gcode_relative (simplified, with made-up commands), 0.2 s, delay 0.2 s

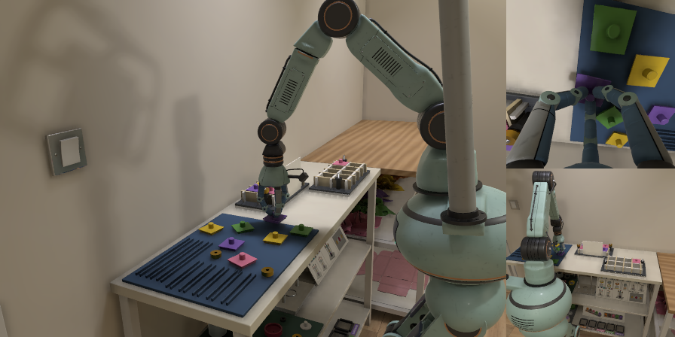R 415 90 56, -1 0 -100, 34 94 -1, 10, tips 0 -13 146, 10 6 146, -12 6 146. Base. Camera -110 1157 537, 47 -84 -28, -88 -48 -4

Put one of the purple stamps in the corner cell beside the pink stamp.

G91 G1 X-5.9 Y-43.6 Z11.4 A0.0 B0.0 C0.0 S0.0
